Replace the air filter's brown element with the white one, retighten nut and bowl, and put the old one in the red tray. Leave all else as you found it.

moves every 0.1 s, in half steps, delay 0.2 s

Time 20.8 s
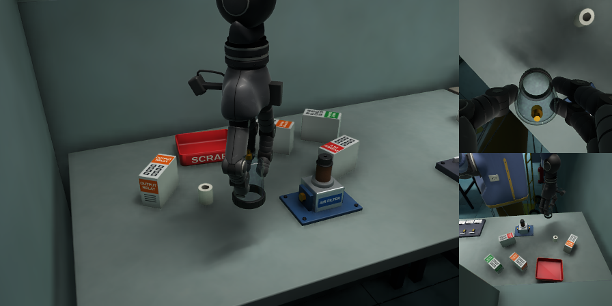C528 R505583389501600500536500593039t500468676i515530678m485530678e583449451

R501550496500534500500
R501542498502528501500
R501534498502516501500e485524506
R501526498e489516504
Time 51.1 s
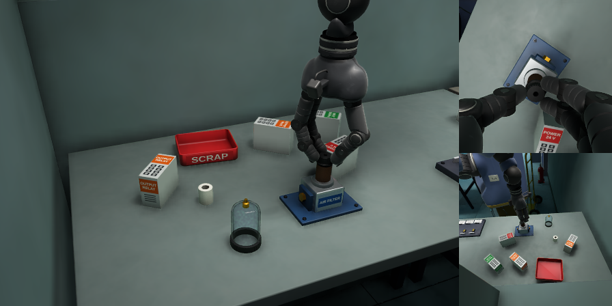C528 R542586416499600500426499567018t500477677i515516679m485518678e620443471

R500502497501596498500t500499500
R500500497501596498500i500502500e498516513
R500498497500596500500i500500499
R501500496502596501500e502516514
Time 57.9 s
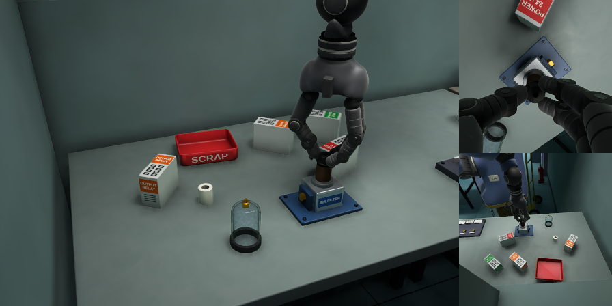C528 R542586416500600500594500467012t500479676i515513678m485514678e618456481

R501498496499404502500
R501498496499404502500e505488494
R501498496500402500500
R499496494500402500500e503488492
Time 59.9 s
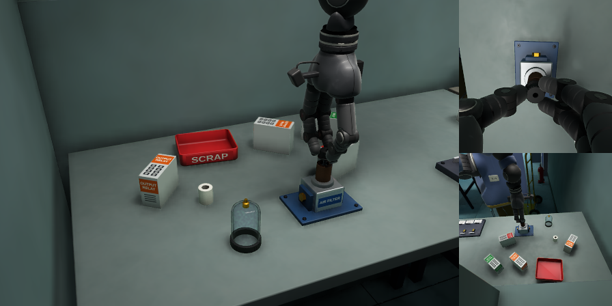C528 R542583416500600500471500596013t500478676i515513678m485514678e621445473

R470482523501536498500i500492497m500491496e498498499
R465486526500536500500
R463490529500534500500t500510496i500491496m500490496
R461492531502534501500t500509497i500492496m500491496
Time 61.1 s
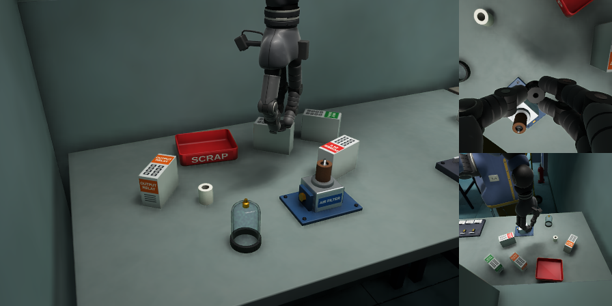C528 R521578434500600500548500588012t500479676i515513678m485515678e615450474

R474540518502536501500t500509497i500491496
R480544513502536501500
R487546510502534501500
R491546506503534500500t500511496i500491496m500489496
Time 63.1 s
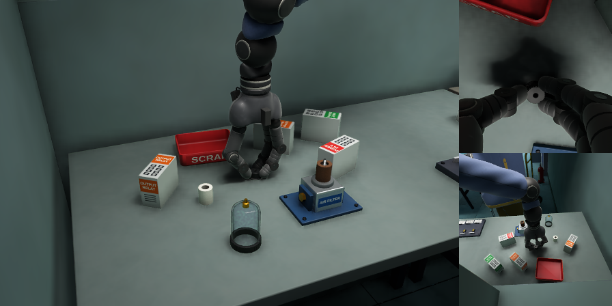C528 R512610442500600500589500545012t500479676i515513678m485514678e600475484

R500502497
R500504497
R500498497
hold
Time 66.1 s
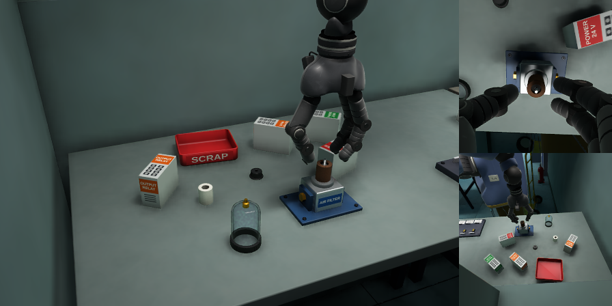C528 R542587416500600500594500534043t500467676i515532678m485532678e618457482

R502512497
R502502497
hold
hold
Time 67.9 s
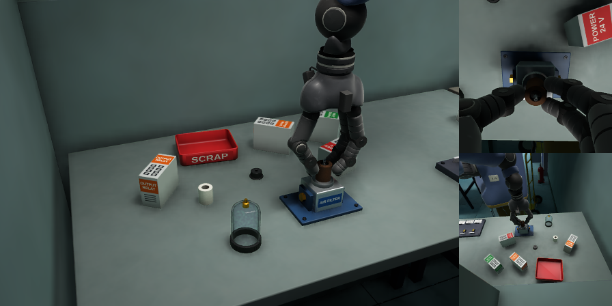C528 R542592416500600500595500531021t500475677i515520678m485518678e615462484

Ri500499500m500499500
Rt500508498i500493498m500495498
Rt500515495i500488495m500490495
Rt500512496i500490496m500491496
R500488497t500513495i500489496m500490496
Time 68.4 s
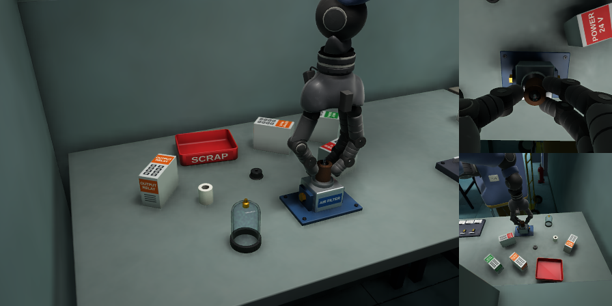C528 R543592416500600500595500531019t500474676i515517678m485516678e615462484

R500468497
R496444499t500515495i500488496m500489496e527468491
R493424502t500516494i500486495m500487495e536456485
R477426517t500518493i500484494m500485494e530464487
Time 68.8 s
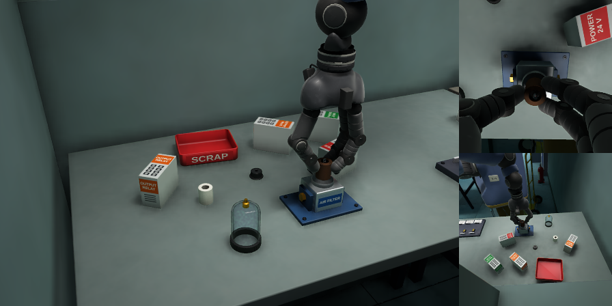C528 R542590416500600500595500531017t500476676i515516678m485515677e616461483

R447448543t500519492i500484493e510484493
R427474563e491500496
R420490569e478508496
R422496569e471510495
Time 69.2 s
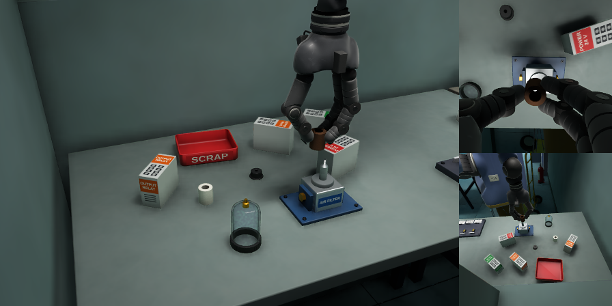C528 R537576421500600500595500532016t500477676i515516678m485514677e621453480

R422498566e466512495
R422498569e463514492
R421500568e460514490
R421500568502502501500e456514489
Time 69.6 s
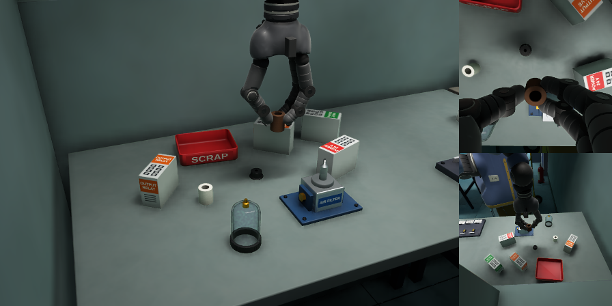C528 R520575436501600499595500531016t500477676i515516678m485514677e615455479

R421500568e451516485
R422500569e449518484
R422506569e443522482
R427518563
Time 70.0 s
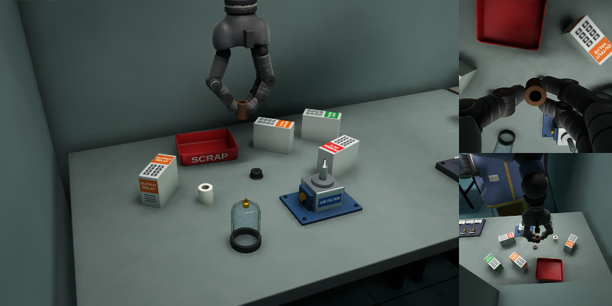C528 R503575451501600499595499531016t500477676i515516678m485514677e606457476

R437540553
R454556538
R473562522
R487554510
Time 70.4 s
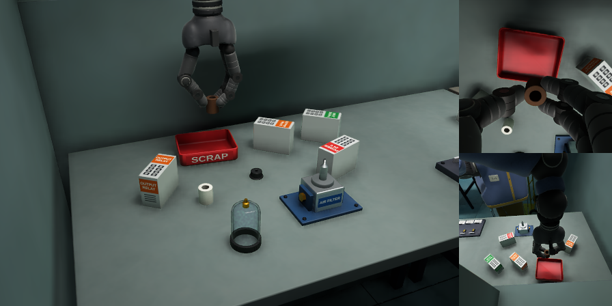C528 R488579466501600499595499531016t500477676i515516678m485514677e594463472

R496544502
R497528498
R498512496
hold
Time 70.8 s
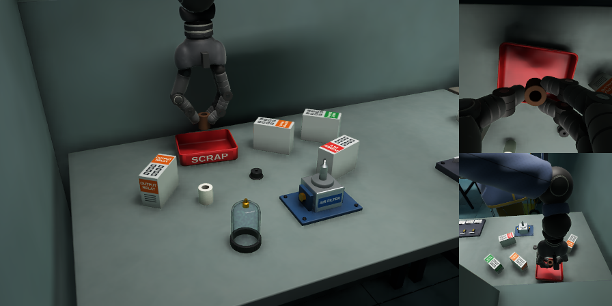C528 R484591469501600499595500531016t500477676i515516678m485514677e589471474

R501498496
hold
R500510497
R500534497
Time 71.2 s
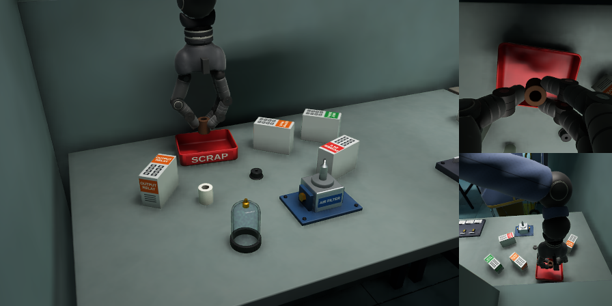C528 R483593469500600500595500531016t500477676i515516678m485514677e589472474

R500550497
R501552498
R501542498
R501528496
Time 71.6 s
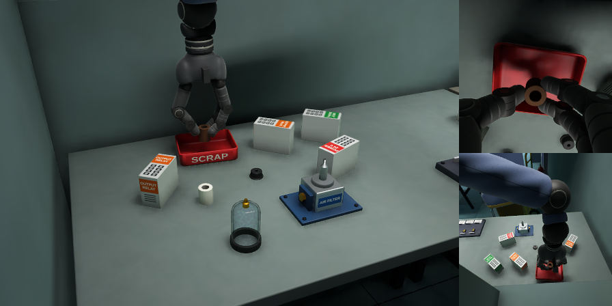C528 R483600469500600500595500531016t500477676i515516678m485514677e588476476

R501514496
R500504497
hold
hold
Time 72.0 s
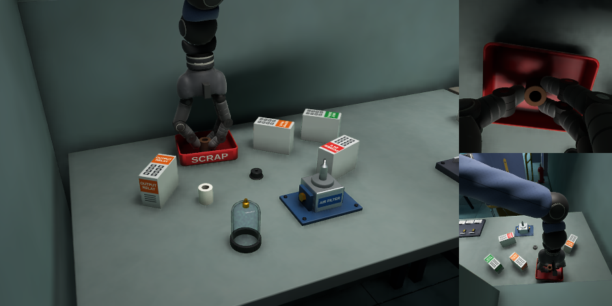C528 R484606469500600500595500531015t500477676i515516678m485514677e586480477

R500498497
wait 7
Rt500513495i500489496m500490496
R501500498500498500500t500504499i500497499m500497499
Rt500499500i500501500m500501500
R500498497t500498500i500502500m500502500
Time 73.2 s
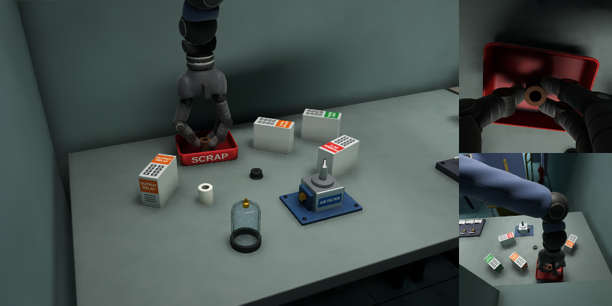C528 R483606469500600500595500531016t500477676i515516678m485514677e586480477

R500484497t500497500i500503500m500503500
R500464497t500496500i500505500m500505500
R500440497500496500500t500491500i500515500m500516500
R500426493500492500500t500493500i500512500m500514500
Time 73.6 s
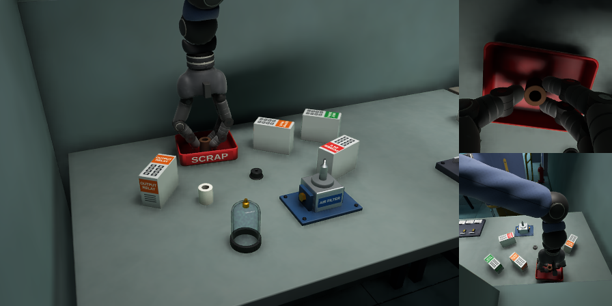C528 R484606469500600500595500532021t500474676i515518678m485517678e587479477

R500416477500490500500t500498500i500508500m500509500
R500416457500488500500
R502434431501486498500
R505460411501486498500
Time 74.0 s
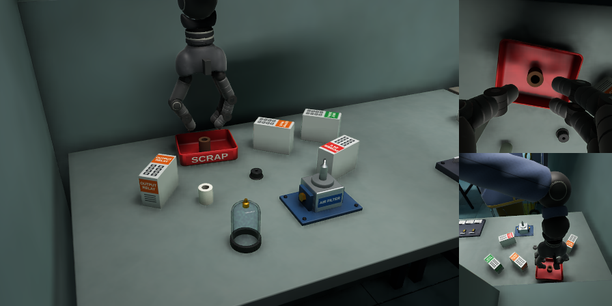C528 R484591467500600500593500536042t500466676i515531678m485530678e590471474

R503482397500484500500
R504494395498484499500e483486477
R505498398498486499500
R505502398498486499500
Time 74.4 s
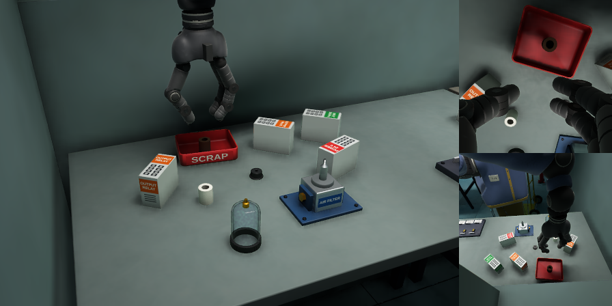C528 R485581450500600501589500546040t500468676i515531678m485531678e589463469

R505512404498486499500
R504524415500486500500
R503536437500486500500
R501544456498486499500
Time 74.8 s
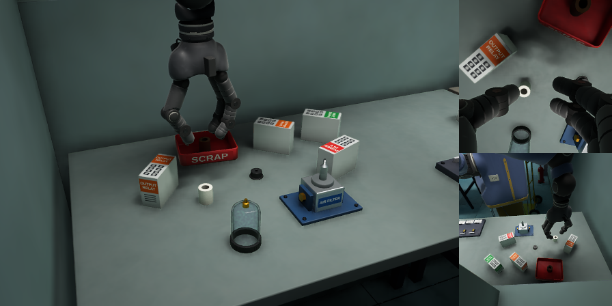C528 R486583429500600500583499555040t500468676i515531678m485531678e585461463

R501540476497488500500
R501532488499490502500
R502518497500494500500
hold
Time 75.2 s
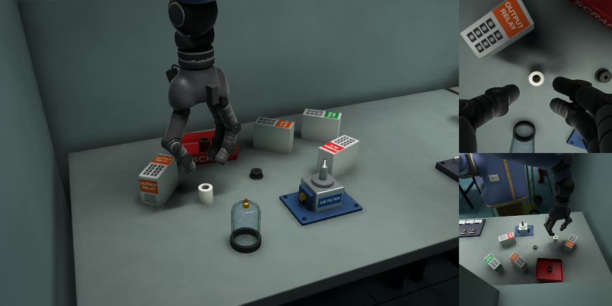C528 R486591419500600500577500563040t500468676i515531678m485531678e579465462

R500498497
hold
R500502497
R498520499
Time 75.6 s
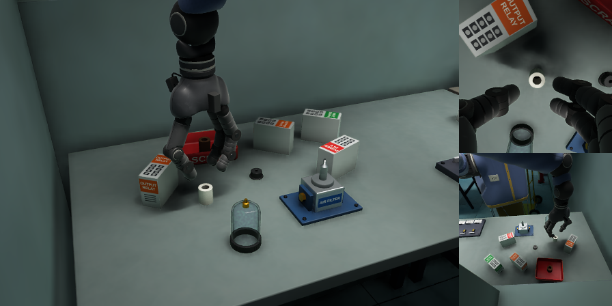C528 R486594419500600500576500565040t500468676i515531678m485531678e579466462

R497540500
R497550500e484530505
R498550499
R500538497
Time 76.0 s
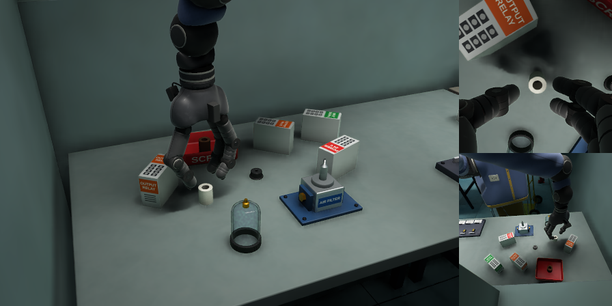C528 R486600419501600500576500565040t500468676i515531678m485531678e577469463

R500524497
R502512497
hold
hold
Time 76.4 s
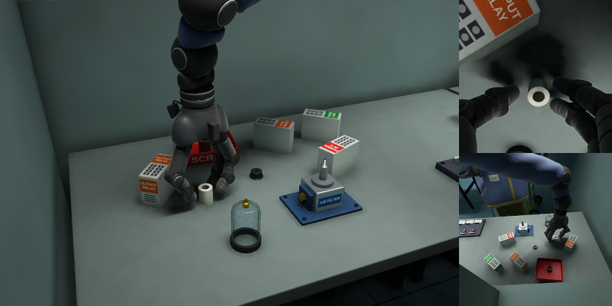C528 R486608419501600500576500565040t500468676i515531678m485531678e574474463

hold
Rt500504500i500495500m500496500
hold
Rm500496500
Rt500504500i500495500m500496500
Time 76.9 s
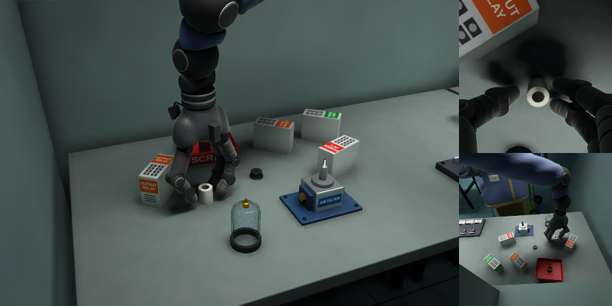C528 R486608419500600500576500565039t500469676i515530678m485530678e574475464

Rm500496500
Rt500504500i500495500m500496500
Rt500503500i500495500m500496500
Rt500503500i500495500m500496500
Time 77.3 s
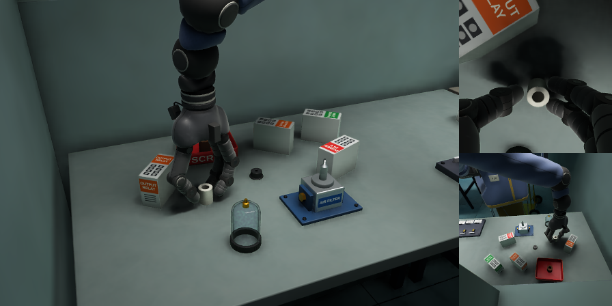C528 R486608419500600500576500565028t500474676i515524678m485525678e574475464

Rt500503500i500495500m500496500
Rt500499500i500499500m500496500
Ri500501500m500496501
Rm500496500
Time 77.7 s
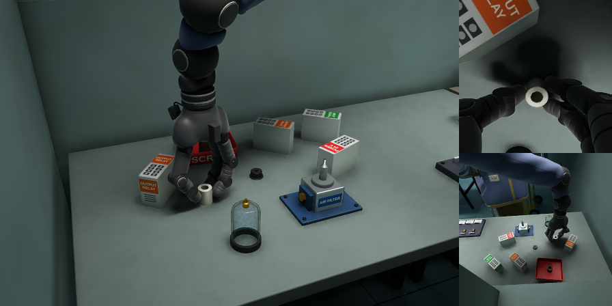C528 R486608419500600500576500565021t500477676i515520678m485520678e574475464

Rm500495500
Rt500503499i500497499m500499499
Rt500507498i500494498m500497498
hold
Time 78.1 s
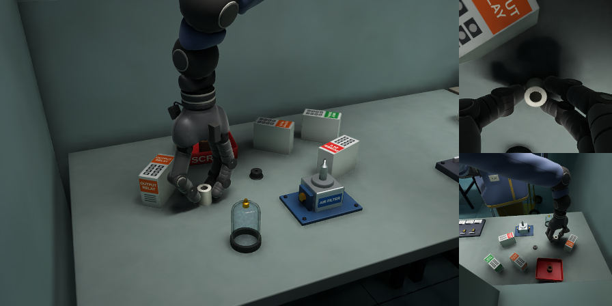C528 R486608419500600500576500565021t500475676i515520678m485516678e574474464

R500490497m500496498
R500476497t500507498i500494498m500494498
R500456497t500508498i500493498m500493498
R500438497500502500500
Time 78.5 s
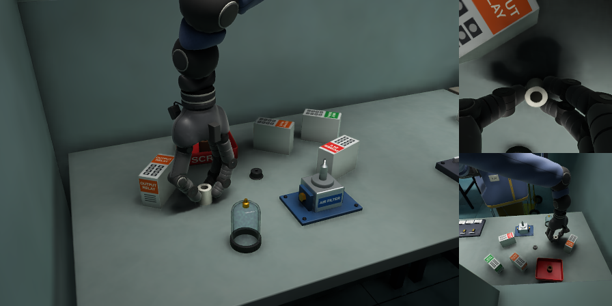C528 R486607419500600500576500565018t500477676i515518678m485517677e575474464

R501420498500506500500t500508497i500493498
R503406500500508500500t500509497
R518408496500508500500t500510497i500492498m500493498e536448492
R545420494500508500500t500511496i500491497m500491497
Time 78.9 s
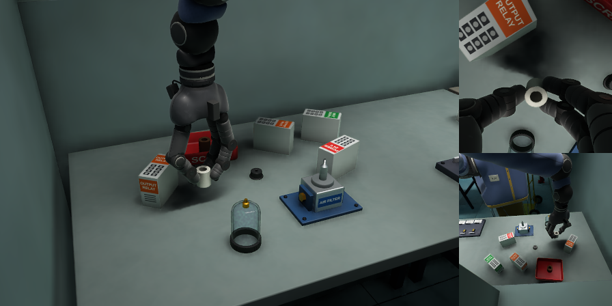C528 R486595419500600500577500564017t500477676i515518678m485516677e579467463

R573440493501508498500t500512496i500489497m500490497
R590466493500508497500t500510496i500490497m500491497
R597486491498508499500t500512495i500490496
R602496492498508499500t500513495i500489496m500490496
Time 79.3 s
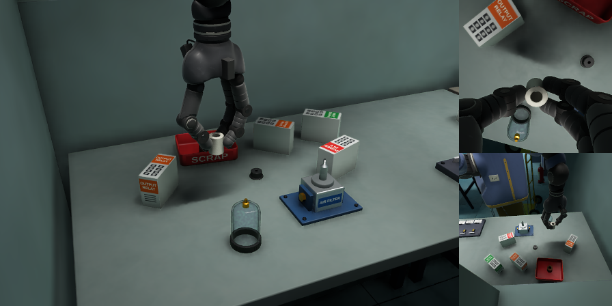C528 R495578418500600501581500559016t500478676i515518678m485516678e590456464

R602498492500508497500
R600500491500508497500e563494533
R594502489500508497500
R586502490500508497500
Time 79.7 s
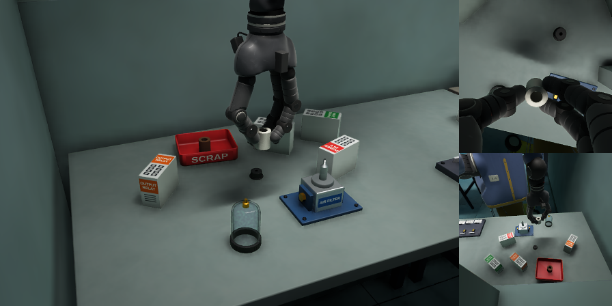C528 R516576417499600500584501554016t500478676i515517678m485515678e605455473

R572506492500508497500
R558508494500508497500
R542512494500506497500t500510496i500491496m500492497
R526514495500506500500t500509497i500492497m500493498
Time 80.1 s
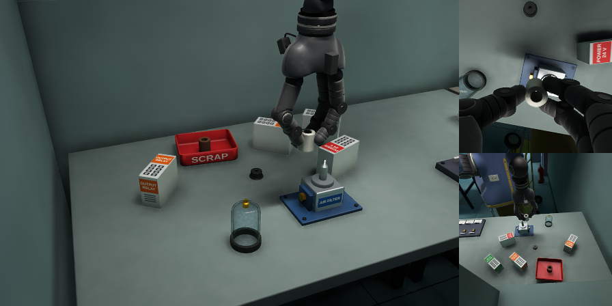C528 R535577416500600500587500549016t500478676i515517678m485515678e617454479

R514512495500504500500t500508497m500494498
R505504496
hold
hold
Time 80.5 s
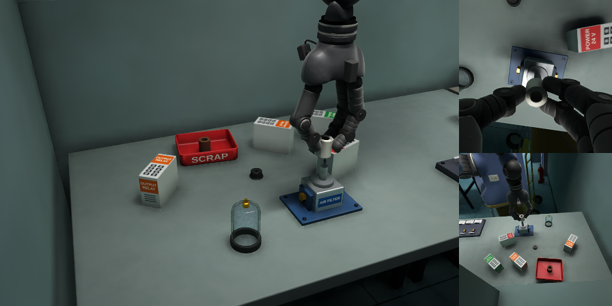C528 R542580416500600500589500545016t500478676i515518678m485516678e620456481

R500512497
R502528497e490516507
R502536497e487520508
R501534496e486522509
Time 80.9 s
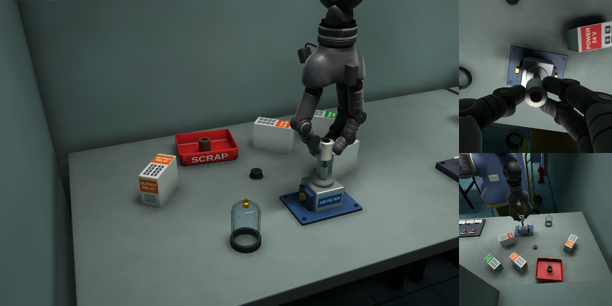C528 R542582416500600500589500545017t500477676i515517678m485516678e620456482

R501534496e486524509
R500532497t500509497m500493497
R500526497t500511497i500491497m500492497
R498518496t500509497i500492497m500493497
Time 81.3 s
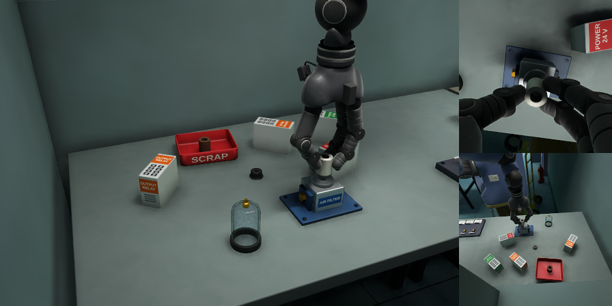C528 R542590415500600500589500545016t500477676i515518678m485516678e616460483

R498510496m500494498
Rm500493498
R500504497t500510497i500490497m500492498
Rt500511496i500489496m500491497
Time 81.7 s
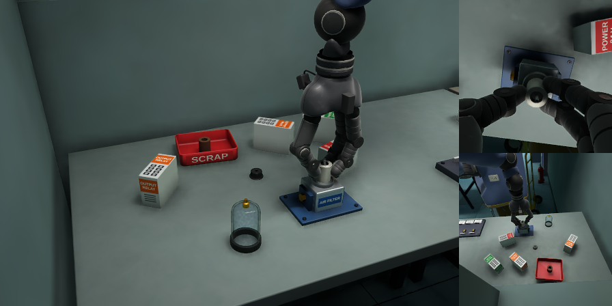C528 R542593415500600500589500545016t500478676i515518677m485516678e614463484

R500498497t500512496i500488496m500490497
hold
hold
hold
R500498497
hold
hold
hold
R500498497
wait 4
R500502497t500507498i500494498m500495498
R498504496t500501500i500499500m500499500
Rt500499500i500501500m500501500
R500500497t500497500i500502500m500502500
R500488497t500496500i500503500m500503500
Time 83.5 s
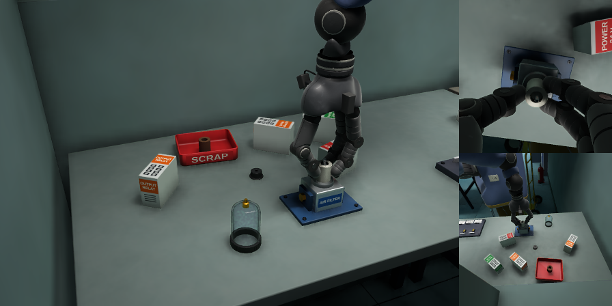C528 R542593415500600500589500545017t500477676i515519678m485516678e614463484

R498468499t500493500i500508500m500511500
R494444501i500509500m500513500
R488434506t500498500m500509500
R463442525i500503500m500503500e517472488
